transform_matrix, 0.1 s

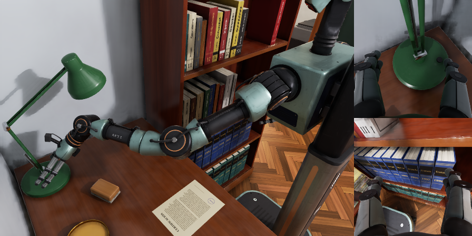R 297 -249 741, 83 33 -45, 32 -94 -11, 126, tips 0 -75 146, 12 74 147, -12 74 147. L 491 848 870, 26 66 -70, 87 -47 -12, 126, tips 0 75 145, 12 -74 147, -12 -74 147. Camera -267 877 1547, 63 -52 -58, -62 -78 3
right matrix: 0.464 0.316 0.828 0.297 0.048 -0.942 0.332 -0.249 0.885 -0.114 -0.452 0.741; gripper: 0.126; thumb: 0.000 -0.075 0.146; index: 0.012 0.074 0.147; middle: -0.012 0.074 0.147
left matrix: 0.410 0.874 0.260 0.491 0.583 -0.470 0.662 0.848 0.701 -0.120 -0.703 0.870; gripper: 0.126; thumb: 0.000 0.075 0.145; index: 0.012 -0.074 0.147; middle: -0.012 -0.074 0.147

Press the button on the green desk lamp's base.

right matrix: 0.463 0.316 0.828 0.297 0.047 -0.942 0.333 -0.249 0.885 -0.115 -0.451 0.741
left matrix: 0.428 0.861 0.274 0.495 0.578 -0.494 0.649 0.865 0.694 -0.119 -0.710 0.866
